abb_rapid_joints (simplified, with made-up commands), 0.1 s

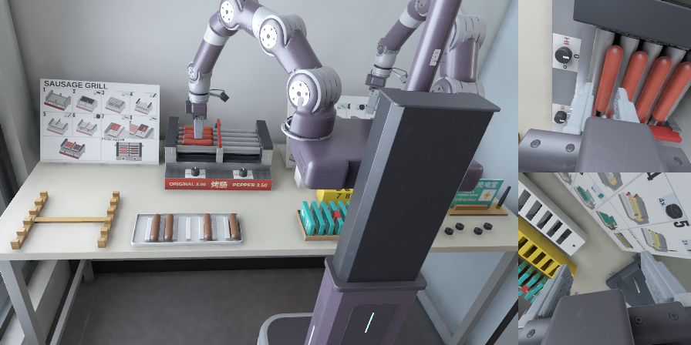R joints 0 29 27 83 0 41 -59, 494 -185 1101, 0 0 -100, 87 -50 1, 94. L joints 37 51 18 79 1 31 55, 428 466 993, 1 0 -100, 100 4 1, 30. Torso joints 884. Base. Camera -786 457 1610, 83 -16 -53, -12 -99 10
T_ROB_R: MoveAbsJ [-0.4,28.6,27.1,83.4,-0.1,40.5,-59.5], v10, fine, tool0;
T_ROB_R: g_MoveTo 94.0;
T_ROB_L: MoveAbsJ [37.2,50.9,18.4,79.3,0.7,30.6,54.6], v10, fine, tool0;
T_ROB_L: g_MoveTo 30.2;
Set_torso [883.7];
Set_base [0.0,0.0,0.0];

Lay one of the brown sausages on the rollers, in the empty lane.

T_ROB_L: MoveAbsJ [38.4,45.0,21.0,86.1,1.1,27.5,61.0], v300, fine, tool0;
